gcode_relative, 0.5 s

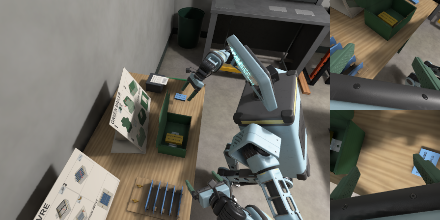R 524 -13 971, 34 47 -81, 67 -73 -14, 101. L 260 483 1033, 61 -60 -53, -70 -71 0, 110. Base. Camera 269 843 1833, 27 -59 -76, -90 -44 2

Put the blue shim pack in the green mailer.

T1 G91 G1 X23.2 Y-36.8 Z-9.1 A4.8 B-5.7 C18.4 S101.0
